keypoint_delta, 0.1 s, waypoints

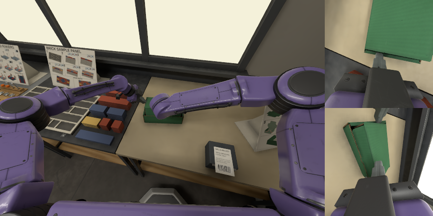R 5 461 409, 2 74 67, 2 -67 74, 0. L -119 538 513, 45 86 23, -3 27 -96, 0. Base. Head 2 50. Camera 1425, 0 76 65, 100 0 0

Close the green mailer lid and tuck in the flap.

R501544525499508491499510492 L501508501498501498498501498 B500500501 E499496
